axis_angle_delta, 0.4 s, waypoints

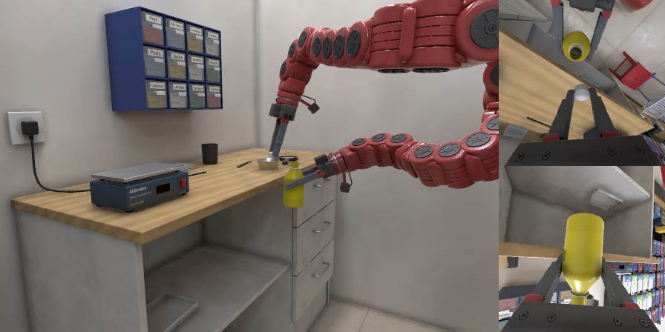R 627 -85 798, 82 43 -39, -46 89 0, 60. L 657 -46 896, 20 18 -96, -68 73 0, 29. Camera 200 841 1025, 51 -84 -17, -85 -52 -1

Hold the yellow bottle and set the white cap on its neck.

right position: -0.1 -0.1 -2.1; rotation: -0.53 0.08 -0.84 0.8; gripper: 5.5
left position: -3.6 -3.6 -1.2; rotation: 0.02 0.01 1.00 13.4; gripper: 2.5
